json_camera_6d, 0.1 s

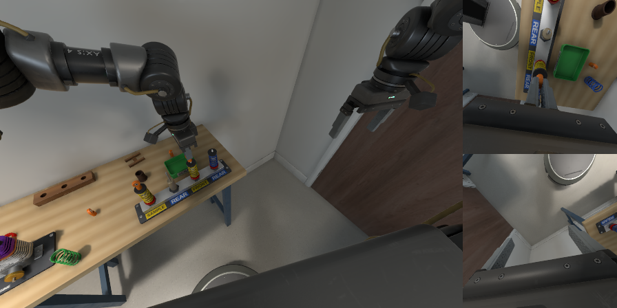R 328 -66 431, 0 66 75, -97 18 -16, 110. L -148 2 551, 1 66 75, -55 -62 55, 7. Base. Camera 584, 0 -66 -75
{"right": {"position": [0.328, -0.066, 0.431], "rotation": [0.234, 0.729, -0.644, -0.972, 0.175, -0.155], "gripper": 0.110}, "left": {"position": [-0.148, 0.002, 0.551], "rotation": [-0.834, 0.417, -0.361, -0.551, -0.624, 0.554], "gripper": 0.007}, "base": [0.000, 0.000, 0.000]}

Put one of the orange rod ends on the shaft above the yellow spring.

{"right": {"position": [0.328, -0.066, 0.431], "rotation": [0.234, 0.729, -0.644, -0.972, 0.175, -0.155], "gripper": 0.110}, "left": {"position": [-0.149, 0.003, 0.553], "rotation": [-0.737, 0.510, -0.443, -0.676, -0.551, 0.490], "gripper": 0.000}, "base": [0.000, 0.000, 0.000]}
